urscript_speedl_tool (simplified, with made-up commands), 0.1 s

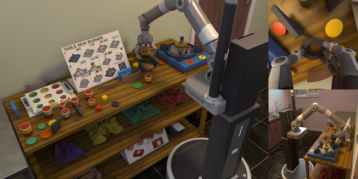R 45 964 1710, -1 100 0, -100 -1 1, 63, tips 0 -42 176, 30 39 178, 0 45 178, -30 38 178. Base. Camera 1010, -2 60 80, 100 4 0

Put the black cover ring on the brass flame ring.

speedl(in_tool([-0.003, -0.015, -0.191, 0.00, 0.00, 0.00]), a=5)
rq_move(174)
set_thumb([0.000, 0.000, 0.000])
set_index([0.000, 0.000, 0.000])
set_middle([0.000, 0.000, 0.000])
set_ring([0.000, 0.000, 0.000])
set_base([0.000, 0.000, 0.00])
